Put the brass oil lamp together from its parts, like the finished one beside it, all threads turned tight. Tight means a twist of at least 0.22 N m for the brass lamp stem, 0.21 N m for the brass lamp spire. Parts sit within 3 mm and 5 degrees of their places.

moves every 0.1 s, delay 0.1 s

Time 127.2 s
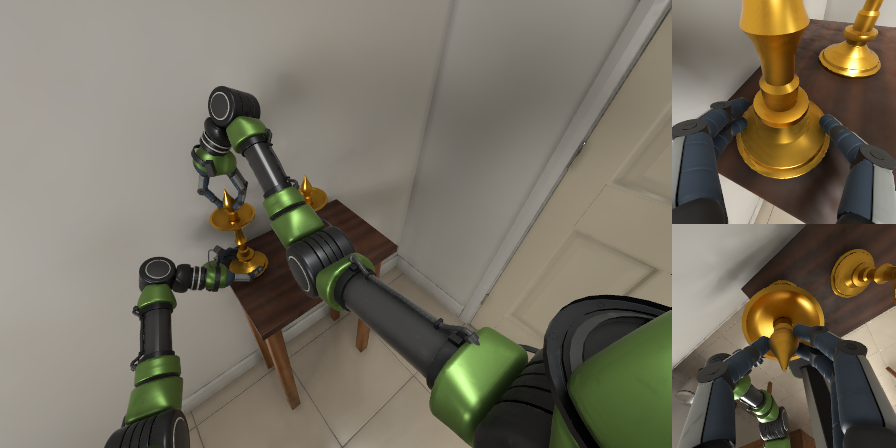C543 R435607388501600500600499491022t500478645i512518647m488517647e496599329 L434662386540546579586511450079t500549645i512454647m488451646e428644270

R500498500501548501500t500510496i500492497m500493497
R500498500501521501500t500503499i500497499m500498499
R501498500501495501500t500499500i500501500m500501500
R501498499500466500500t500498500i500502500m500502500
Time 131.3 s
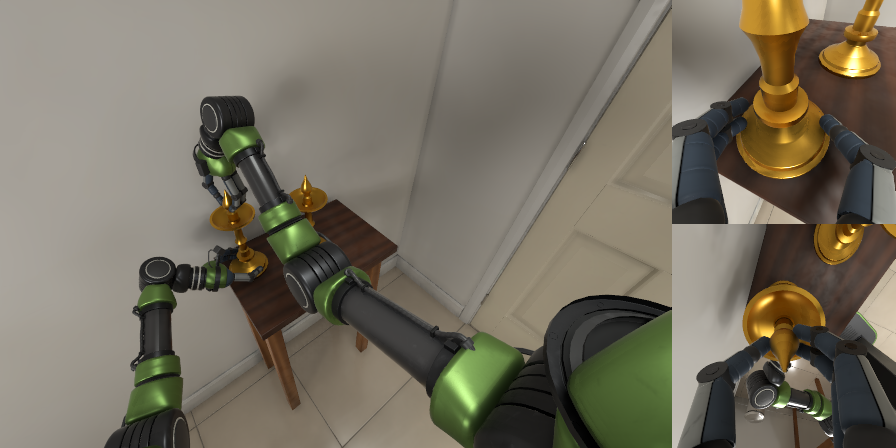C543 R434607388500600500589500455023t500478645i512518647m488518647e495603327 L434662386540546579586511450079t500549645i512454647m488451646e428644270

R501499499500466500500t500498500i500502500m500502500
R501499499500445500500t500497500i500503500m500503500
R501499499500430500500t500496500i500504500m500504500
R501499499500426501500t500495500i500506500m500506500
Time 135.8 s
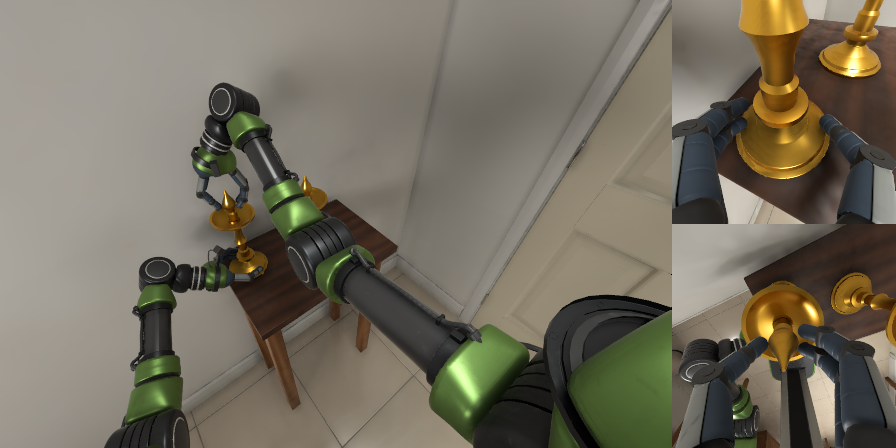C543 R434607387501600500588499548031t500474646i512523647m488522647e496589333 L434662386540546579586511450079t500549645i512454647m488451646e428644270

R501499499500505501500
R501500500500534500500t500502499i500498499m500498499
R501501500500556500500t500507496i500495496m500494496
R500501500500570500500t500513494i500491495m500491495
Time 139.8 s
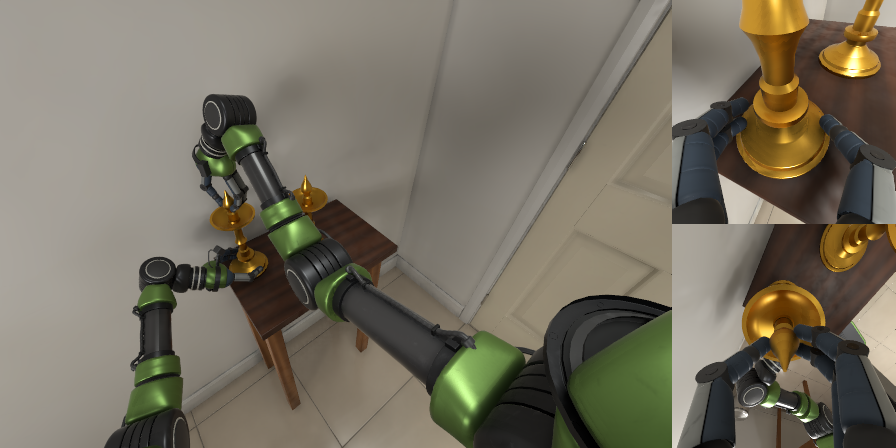C543 R434607388501600500592499461023t500478645i512519647m488518646e495602327 L434662386540546579586511450080t500549645i512454647m488451646e428644270

Rt500509498i500493498m500493498
Rt500509497
hold
Rt500511496i500491497
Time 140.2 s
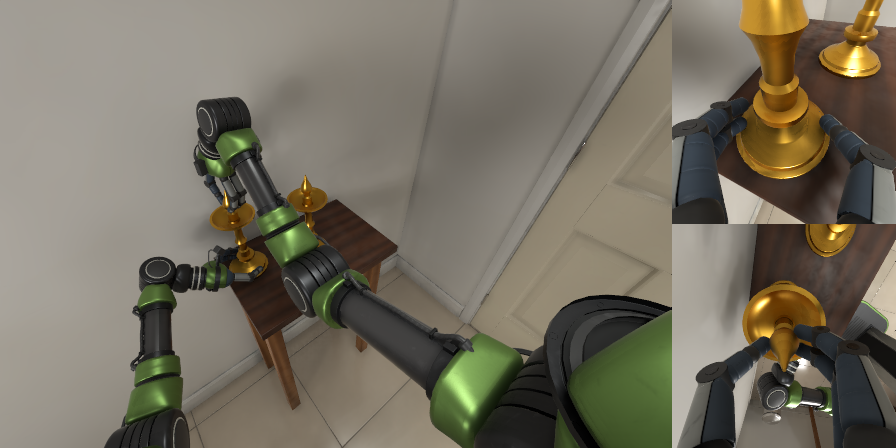C543 R434607388500600500586500448023t500478645i512519647m488518647e494603326 L434662386540546579586511450080t500549645i512454647m488451646e428644270

Rt500512496m500491497
R501499500500499500500t500510497i500492498m500493498
R501498500500491500500t500503499i500497499m500498499
R501499500500479500500t500499500i500501500m500501500
R501499499500459500500t500498500i500502500m500502500
R501499499500442500500t500497500i500503500m500503500
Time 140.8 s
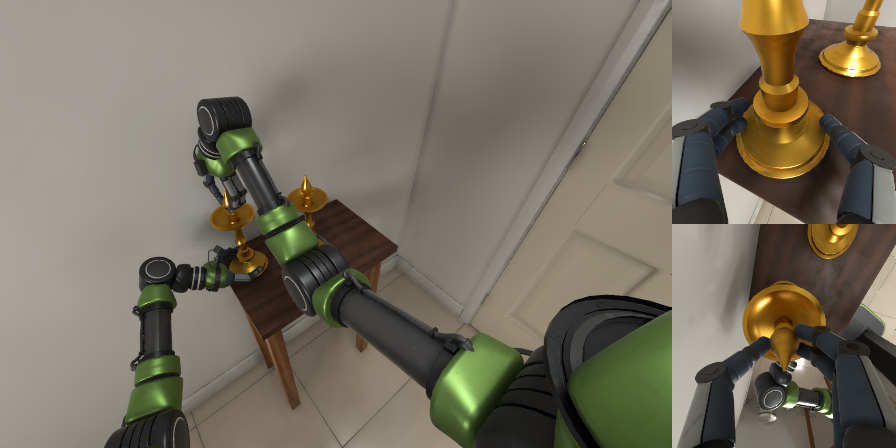C543 R434607388501600500591499459026t500477645i512520647m488520647e495602327 L434662386540546579586511450079t500549645i512454647m488451646e428644270

R501499498500430500500t500496500i500504500m500504500
R501499499500426501500m500503500
R501499499499436502500t500499500i500503500m500504500
R500499499499451502500t500504500i500494500m500495500
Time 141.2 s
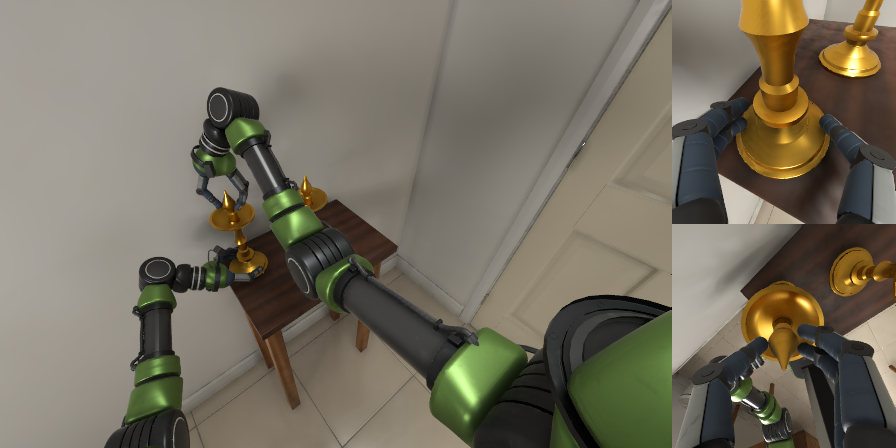C543 R435607388502600501596498528034t500473645i512524647m488523647e496592332 L434662386540546579586511450079t500549645i512454647m488451646e428644270

R500499499499479501500t500512500i500487500m500488500
R500499499500505501500t500512500m500488500
R501500499500534500500t500501500i500498499m500499499
R501501499500556500500t500505497i500495497m500496497
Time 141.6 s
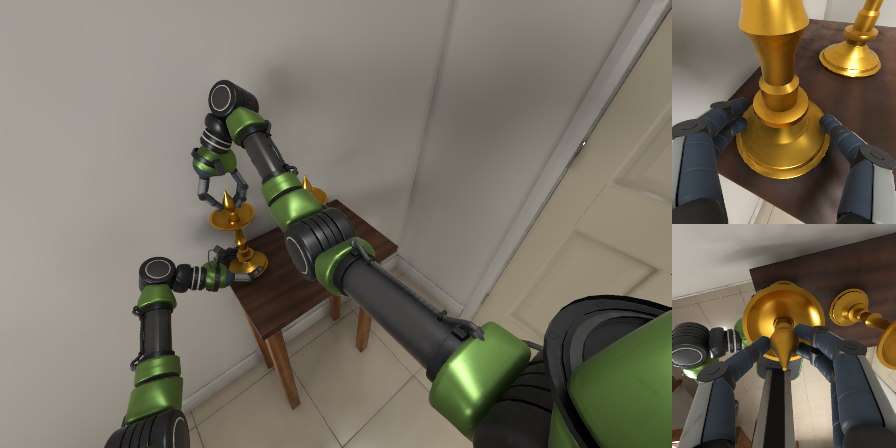C543 R434607387500600500587500549024t500478647i512519649m488519648e496590333 L434662386540546579586511450079t500549645i512454647m488451646e428644270

R501501500500570500500t500510495i500491495m500492496
R500500500500574501500t500514494i500489495m500490496
R500499500501564501500i500490496m500491497
R500498500501548501500t500510497i500493498m500493498
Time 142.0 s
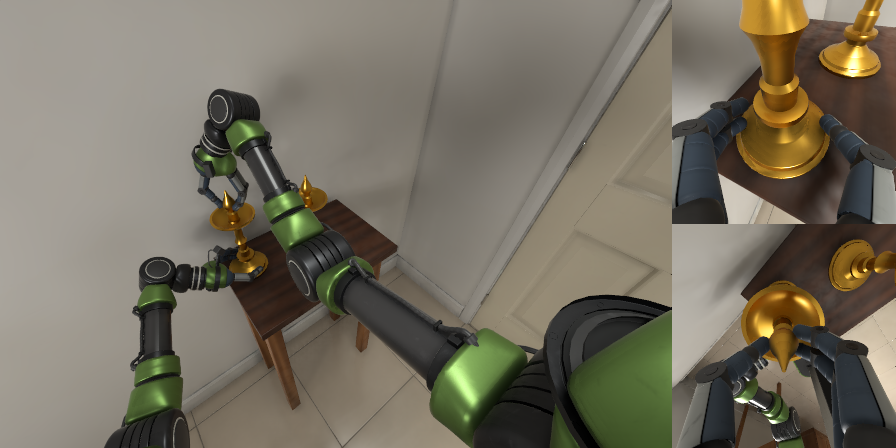C543 R435608388501600499598499482023t500478645i512518646m488518646e495601328 L434662386540546579586511450080t500549645i512454647m488451646e428644270

R500498500501521501500t500503499i500497499m500498499
R501498499501495501500t500499500i500501500m500501500
R501498499500466500500t500497500i500502500m500502500
R501499499500445500500t500496500i500503500m500503500
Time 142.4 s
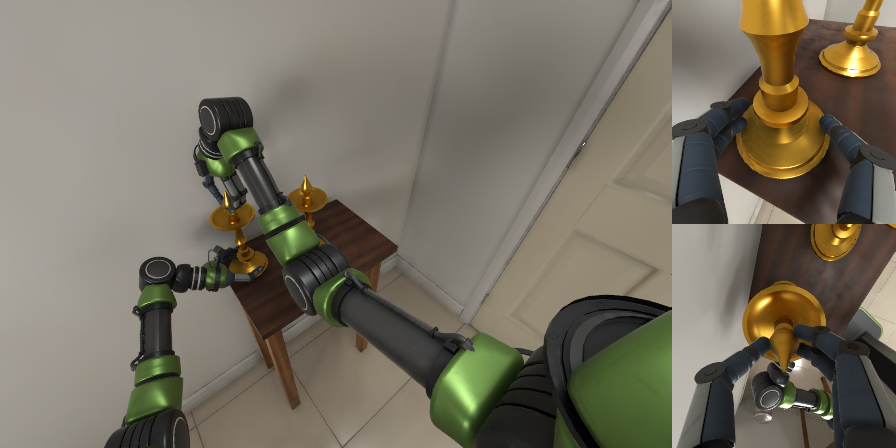C543 R435607388500600500592500460026t500476645i512520647m488519647e495602327 L434662386540546579586511450080t500549645i512454647m488451646e428644270

R501499499500430500500t500496500i500503500m500503500
R501500499500426501500t500498500i500503500m500504500
R500499499499436501500t500501500i500504500m500504500
R500499498499452501500t500503500i500495500m500496500
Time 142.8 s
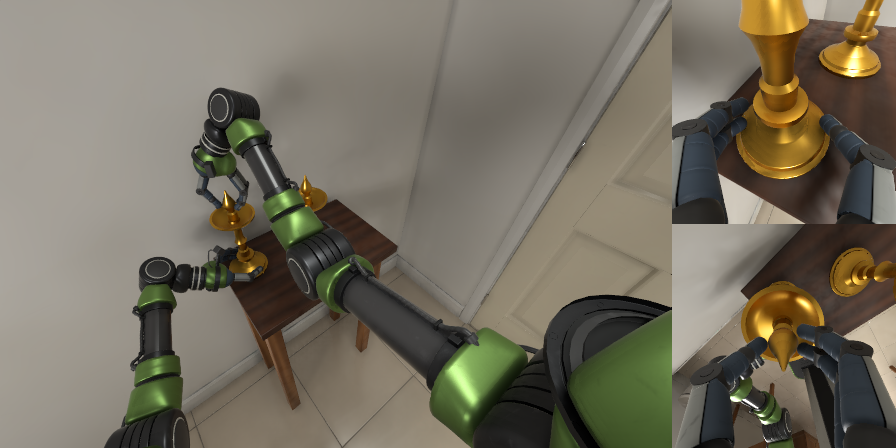C543 R435607388501600501596499528033t500473645i512523647m488523647e496592332 L434662386540546579586511450080t500549645i512454647m488451646e428644270

R500499499499479501500t500511500i500488500m500488500
R501499499500505501500t500511501i500488500
R501499500500534501500t500505500i500498499m500499499
R501500500500556500500t500504498i500495497m500497498
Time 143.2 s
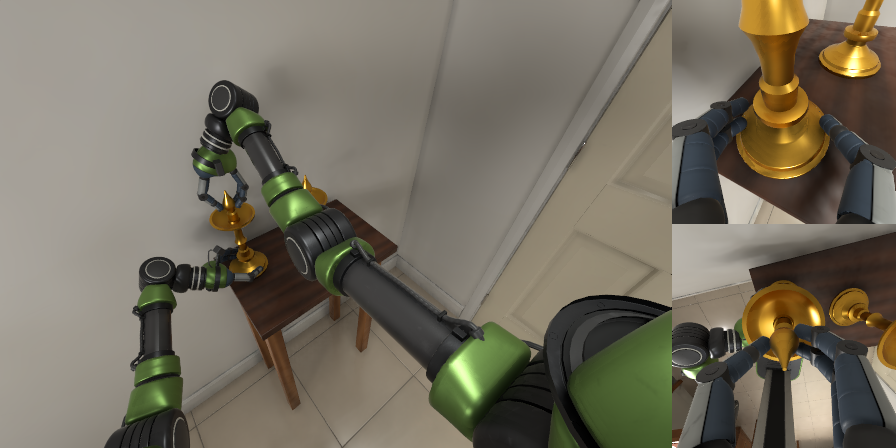C543 R435607387500600500587500549024t500477647i512519648m488518648e496590333 L434662386540546579586511450079t500549645i512454647m488451646e428644270

R500501500500570500500t500509495i500491495m500493496
R500500500500574501500t500512494i500488495m500490496
R500499500501564501500i500490496m500491497
R500498500501548501500t500510497i500492498m500493498
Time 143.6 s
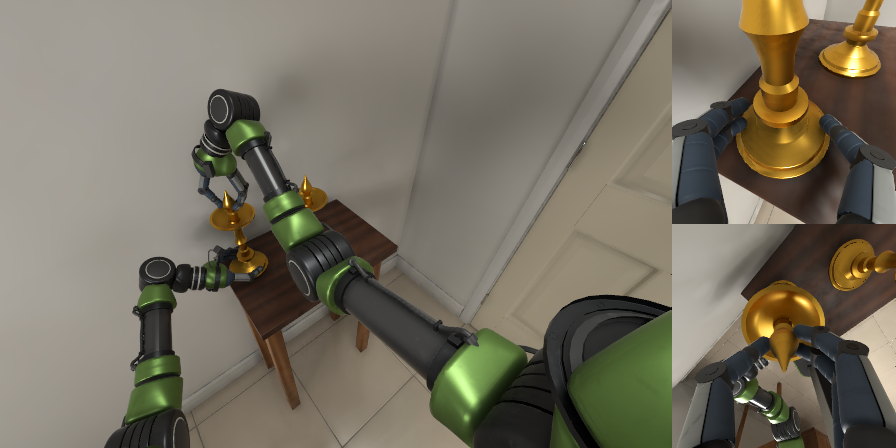C543 R435608388501600499598499482023t500478645i512518646m488518646e496601328 L434662386540546579586511450080t500549645i512454647m488451646e428644270

R500498500501521501500t500503500i500497500m500498500
R501498500501495500500t500499500i500501500m500501500
R501499500500466500500t500498500i500502500m500502500
R501499499500445500500t500496500i500503500m500503500
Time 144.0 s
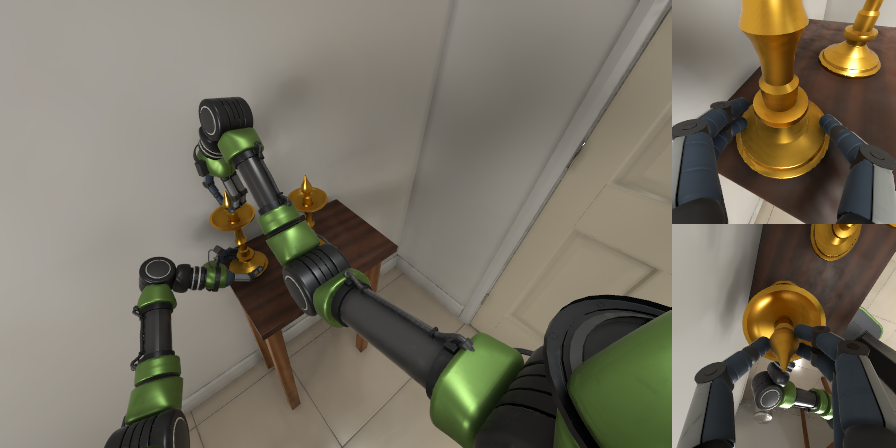C543 R435607388500600500592500460026t500476645i512520647m488519647e495602327 L434662386540546579586511450079t500549645i512454647m488451646e428644270

R501499499500430500500i500503500m500503500
R501499498500426501500i500503500m500503500
R501499499499436501500t500501500i500503500m500504500
R500499498499452502500t500504500i500495499m500496500
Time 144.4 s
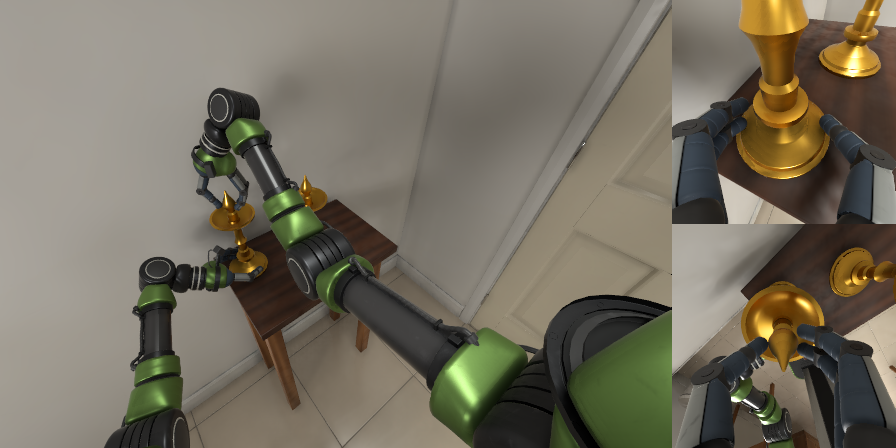C543 R435607388501600501596499528033t500473645i512523647m488523647e496592332 L434662386540546579586511450080t500549645i512454647m488451646e428644270

R500499499499479501500t500511500i500487499m500488500
R500499499500505501500t500511500i500488500
R501499500500534500500t500501499i500499499m500500499
R500500500500555500500t500505497i500496497m500497497
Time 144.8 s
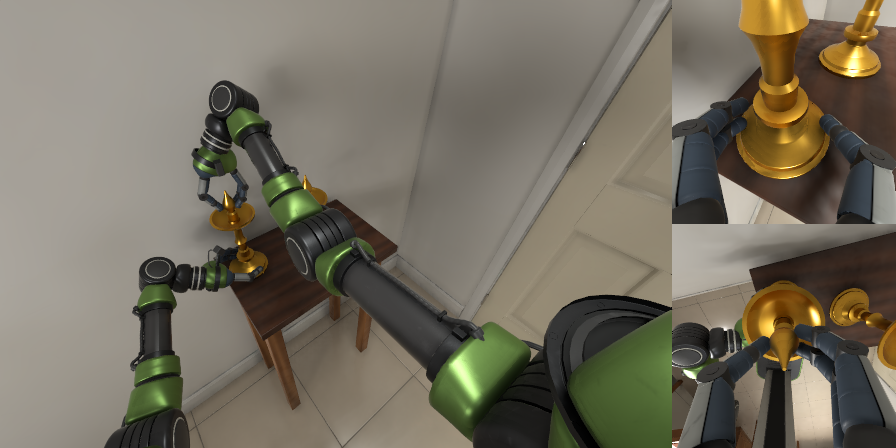C543 R435607387500600500587500549024t500477647i512519648m488518648e496590333 L434662386540546579586511450079t500549645i512454647m488451646e428644270

R500500500500570500500t500509496i500493496m500494497
R500499500500574501500i500494498m500495498
R501499500501564501500i500493498m500494498
R501499500501550501500
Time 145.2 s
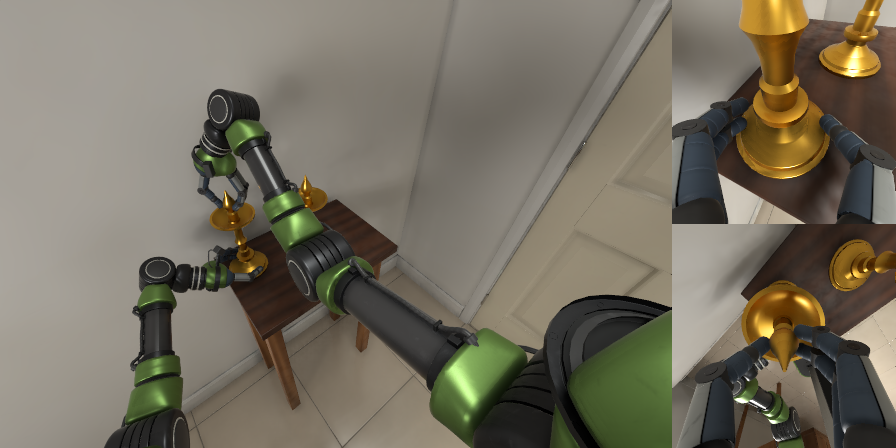C543 R434607388501600499598499482024t500477645i512519646m488518646e495601328 L434662386540546579586511450080t500549645i512454647m488451646e428644270

R501498500501531501500
hold
hold
hold
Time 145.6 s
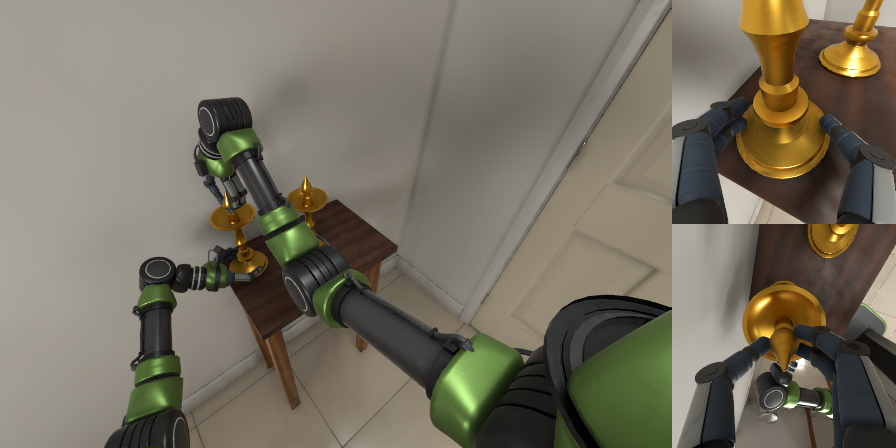C543 R435607388500600500586500449024t500477645i512519646m488518646e494604326 L434662386540546579586511450080t500549645i512454647m488451646e428644270

Rt500510497i500492498
Rt500512496i500491497m500493498
R501499500500499500500t500509497i500493498m500494498
R501499500500491500500t500503499i500498499m500498499
R501499499500479500500t500499500i500501500m500501500
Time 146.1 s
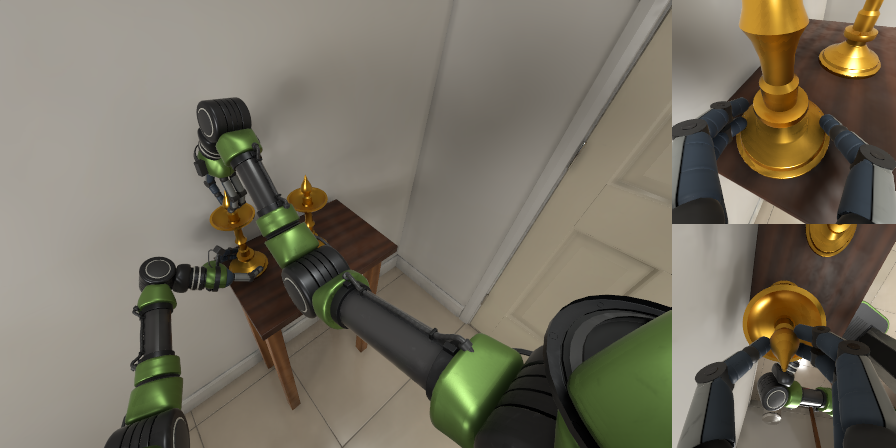C543 R434607388500600500587500450024t500477645i512520647m488519646e494603326 L434662386540546579586511450080t500549645i512454647m488451646e428644270

R501499499500459500500t500497500i500502500m500502500
R501499499500442500500t500496500i500503500m500503500
R501499499500430500500m500503500
R500499499499426501500t500499500i500504500m500504500
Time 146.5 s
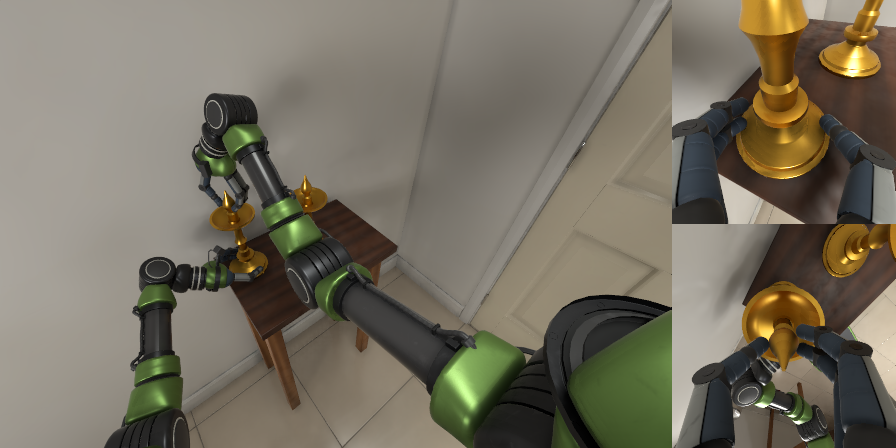C543 R435607388501600500600499498031t500473645i512523647m488522646e496598330 L434662386540546579586511450079t500549645i512454647m488451646e428644270

R500499499499436501500
R500499498499451502500t500503500i500495500m500496500
R500499498500479501500t500511500i500488500m500488500
R501499499500505501500t500511500i500488500
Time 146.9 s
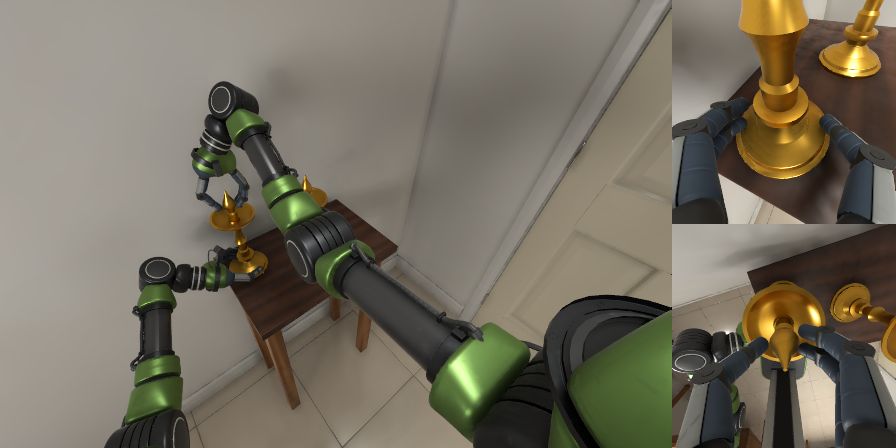C543 R434607387500600500584500554026t500477645i512521647m488520647e496588333 L434662386540546579586511450080t500549645i512454647m488451646e428644270

R501499500500534500500t500503500i500499499m500500499
R501500500500556500500t500504498i500495497m500497498
R501500500500570500500t500509496i500492496m500493497
R500499500500574501500t500513495i500490497m500491497
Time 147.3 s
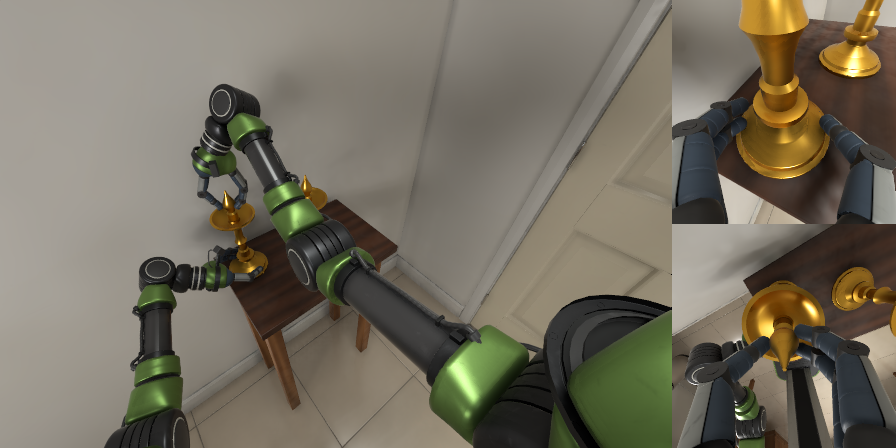C543 R435607388501600500599499511024t500477646i512519646m488518646e496596331 L434662386540546579586511450080t500549645i512454647m488451646e428644270

R500499500501564501500t500508497i500495498m500495498
R500499500501548501500t500506498i500496499m500496499
R501498500501521501500t500502500i500499500m500499500
R501498499501495501500t500499500i500501500m500501500
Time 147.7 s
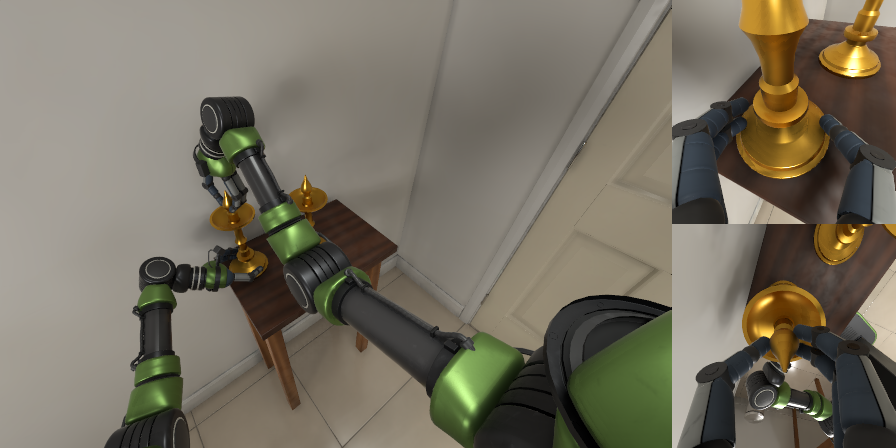C543 R434607388500600500589500455024t500478645i512519647m488519647e495603326 L434662386540546579586511450080t500549645i512454647m488451646e428644270

R501499499500466500500t500498500i500502500m500502500
R501499499500445500500t500497500i500503500m500503500
R501499499500431500500t500496500i500503500m500503500
R500499499500426501500m500503500
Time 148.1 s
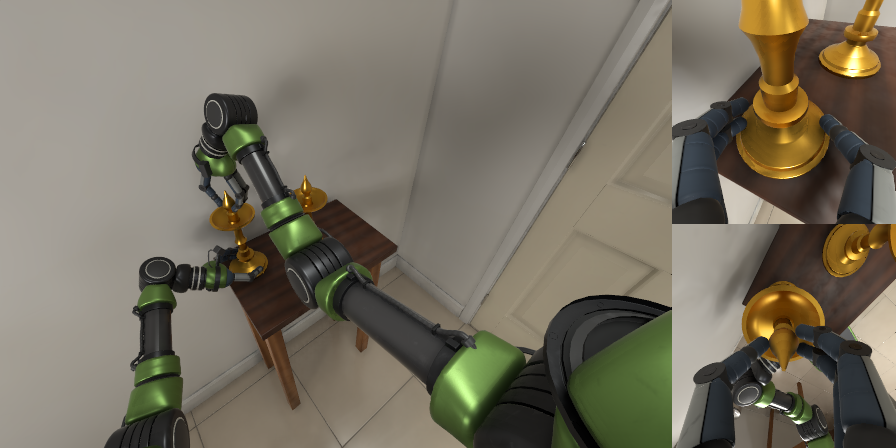C543 R435607388501600500600499498031t500474646i512522647m488521647e496598330 L434662386540546579586511450080t500549645i512454647m488451646e428644270

R500499499499435501500t500499500i500503500m500504500
R500499498499451501500t500505500i500495500m500495500
R500499498499479501500t500512500i500488500m500488500
R501499499500506501500t500512500i500488500m500488500
